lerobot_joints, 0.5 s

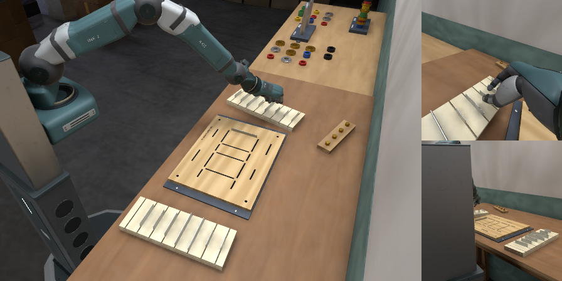R joints 41 59 79 -10 39, 646 -463 80, 50 7 -86, 32 -94 11, 4, tips 15 33 125, 16 61 126, 7 43 74. Torso joints 708. Base. Camera -307 -861 769, 60 44 -66, 59 -81 0
{"j1.pos": 40.8, "j2.pos": 59.5, "j3.pos": 79.1, "j4.pos": -9.9, "j5.pos": 39.2, "grip.pos": 4, "thumb_x.pos": 14.8, "thumb_y.pos": 32.6, "thumb_z.pos": 124.5, "index_x.pos": 15.8, "index_y.pos": 60.9, "index_z.pos": 125.6, "middle_x.pos": 6.6, "middle_y.pos": 43.0, "middle_z.pos": 74.0, "t1.pos": 707.6, "forward.pos": 0.0, "left.pos": 0.0, "turn_left.pos": 0.0}

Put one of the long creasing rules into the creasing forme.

{"j1.pos": 38.7, "j2.pos": 61.7, "j3.pos": 78.6, "j4.pos": -10.4, "j5.pos": 49.7, "grip.pos": 5, "thumb_x.pos": 14.7, "thumb_y.pos": 32.7, "thumb_z.pos": 124.5, "index_x.pos": 15.5, "index_y.pos": 61.4, "index_z.pos": 125.7, "middle_x.pos": 6.6, "middle_y.pos": 43.0, "middle_z.pos": 73.8, "t1.pos": 707.7, "forward.pos": 0.0, "left.pos": 0.0, "turn_left.pos": 0.0}
